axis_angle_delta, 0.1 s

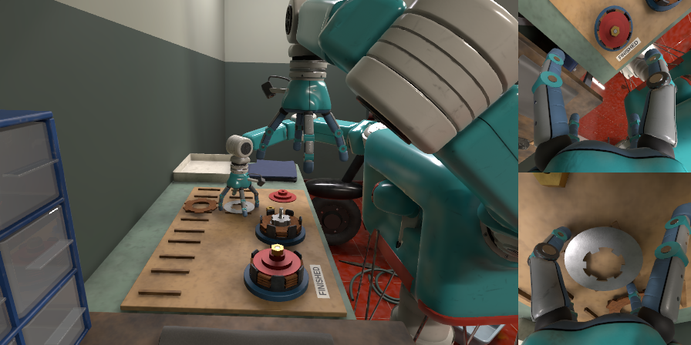R 492 -356 785, 0 0 -100, 96 27 0, 114, tips 0 -64 124, 96 0 109, 0 63 124, -94 0 110. L 352 103 1092, 0 0 -100, 0 -100 0, 126, tips 0 73 123, 73 0 123, 0 -73 123, -73 0 123. Base. Camera 430 621 1223, -1 -95 -31, -100 0 2

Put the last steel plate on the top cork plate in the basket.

right position: 0.0 0.0 -0.1; gripper: 11.3; thumb: 0.0 0.0 -0.1; index: 0.1 0.0 -0.1; middle: 0.0 0.2 -0.1; ring: -0.3 0.0 -0.3
left position: 0.0 0.0 0.0
